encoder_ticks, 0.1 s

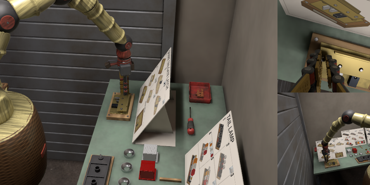R joints -40 33 34 76 0 36 25, 512 410 61, 0 0 -100, 25 -97 0, 7. Torso joints 263. Base. Camera 647 -972 1078, -4 80 -59, 100 5 0
1590,2428,2434,2911,2053,2462,2337,7,263,0,0,2048

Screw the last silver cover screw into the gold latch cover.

1589,2430,2433,2909,2051,2464,2661,0,263,0,0,2048
